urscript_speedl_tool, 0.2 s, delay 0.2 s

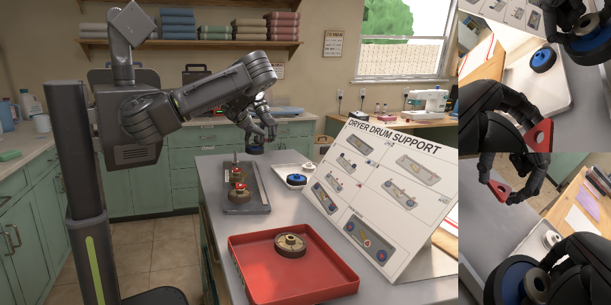R 104 325 1036, 1 100 1, 96 -1 27, 10, tips 14 24 90, 15 55 91, 6 38 53, -9 35 47, -18 35 43. L 168 323 1163, 0 100 0, -53 0 85, 29, tips 12 -18 104, 20 -60 106, 6 -60 105, -9 -36 47, -18 -35 43. Base. Camera 434, 0 31 95, 100 1 0

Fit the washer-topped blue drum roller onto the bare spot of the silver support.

speedl(in_tool([0.004, -0.006, -0.002, 0.00, 0.00, 0.00]), a=5) # right
rq_move(255) # right
set_thumb([0.000, 0.000, 0.000]) # right
set_index([0.000, 0.000, 0.000]) # right
set_middle([0.000, 0.000, 0.000]) # right
set_ring([0.000, 0.000, 0.000]) # right
set_little([0.000, 0.000, 0.000]) # right
speedl(in_tool([0.000, 0.000, 0.000, 0.00, 0.00, 0.00]), a=5) # left
rq_move(210) # left
set_thumb([0.000, 0.000, 0.000]) # left
set_index([0.000, 0.000, 0.000]) # left
set_middle([0.000, 0.000, 0.000]) # left
set_ring([0.000, 0.000, 0.000]) # left
set_little([0.000, 0.000, 0.000]) # left
set_base([0.000, 0.000, 0.00])
